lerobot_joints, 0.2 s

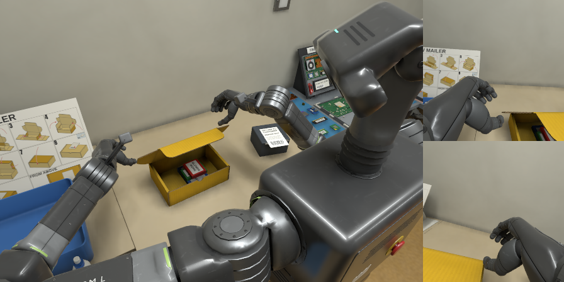R joints 39 20 -33 128 10 -90 61, 494 -70 1023, 38 37 -85, 92 -19 33, 40, tips 15 19 124, 21 74 125, 4 74 125, -12 75 122, -27 77 109. L joints 76 78 -85 120 42 -27 95, 501 244 992, 30 -63 -72, -95 -25 -18, 40, tips 15 -20 124, 21 -74 125, 4 -74 125, -12 -75 121, -27 -77 109. Torso joints 292. Base. Camera -134 380 1566, 63 -43 -65, -54 -84 2
{"right_j1.pos": 39.0, "right_j2.pos": 19.8, "right_j3.pos": -33.1, "right_j4.pos": 127.9, "right_j5.pos": 10.2, "right_j6.pos": -90.4, "right_j7.pos": 61.3, "right_grip.pos": 42, "right_thumb_x.pos": 15.0, "right_thumb_y.pos": 18.9, "right_thumb_z.pos": 124.0, "right_index_x.pos": 21.1, "right_index_y.pos": 73.9, "right_index_z.pos": 125.3, "right_middle_x.pos": 4.3, "right_middle_y.pos": 74.3, "right_middle_z.pos": 124.8, "right_ring_x.pos": -12.4, "right_ring_y.pos": 75.2, "right_ring_z.pos": 122.0, "right_little_x.pos": -27.1, "right_little_y.pos": 76.5, "right_little_z.pos": 108.9, "left_j1.pos": 75.8, "left_j2.pos": 77.6, "left_j3.pos": -84.7, "left_j4.pos": 119.9, "left_j5.pos": 41.6, "left_j6.pos": -27.3, "left_j7.pos": 95.0, "left_grip.pos": 41, "left_thumb_x.pos": 15.0, "left_thumb_y.pos": -19.5, "left_thumb_z.pos": 124.5, "left_index_x.pos": 21.0, "left_index_y.pos": -74.3, "left_index_z.pos": 125.4, "left_middle_x.pos": 4.3, "left_middle_y.pos": -74.3, "left_middle_z.pos": 124.9, "left_ring_x.pos": -12.2, "left_ring_y.pos": -74.6, "left_ring_z.pos": 121.2, "left_little_x.pos": -27.3, "left_little_y.pos": -76.5, "left_little_z.pos": 109.3, "t1.pos": 291.8, "forward.pos": 0.0, "left.pos": 0.0, "turn_left.pos": 0.0}

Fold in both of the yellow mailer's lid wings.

{"right_j1.pos": 31.2, "right_j2.pos": 25.4, "right_j3.pos": -22.0, "right_j4.pos": 128.5, "right_j5.pos": 21.3, "right_j6.pos": -81.6, "right_j7.pos": 62.2, "right_grip.pos": 42, "right_thumb_x.pos": 15.0, "right_thumb_y.pos": 18.7, "right_thumb_z.pos": 124.0, "right_index_x.pos": 21.0, "right_index_y.pos": 74.6, "right_index_z.pos": 125.9, "right_middle_x.pos": 4.3, "right_middle_y.pos": 74.3, "right_middle_z.pos": 124.8, "right_ring_x.pos": -12.4, "right_ring_y.pos": 75.3, "right_ring_z.pos": 121.9, "right_little_x.pos": -28.0, "right_little_y.pos": 76.3, "right_little_z.pos": 108.9, "left_j1.pos": 75.8, "left_j2.pos": 77.6, "left_j3.pos": -84.7, "left_j4.pos": 119.9, "left_j5.pos": 41.8, "left_j6.pos": -27.2, "left_j7.pos": 94.9, "left_grip.pos": 42, "left_thumb_x.pos": 15.1, "left_thumb_y.pos": -19.3, "left_thumb_z.pos": 124.5, "left_index_x.pos": 21.0, "left_index_y.pos": -74.7, "left_index_z.pos": 125.4, "left_middle_x.pos": 4.3, "left_middle_y.pos": -74.3, "left_middle_z.pos": 124.8, "left_ring_x.pos": -12.2, "left_ring_y.pos": -74.7, "left_ring_z.pos": 121.2, "left_little_x.pos": -27.0, "left_little_y.pos": -76.6, "left_little_z.pos": 109.2, "t1.pos": 292.0, "forward.pos": 0.1, "left.pos": -0.2, "turn_left.pos": 0.0}
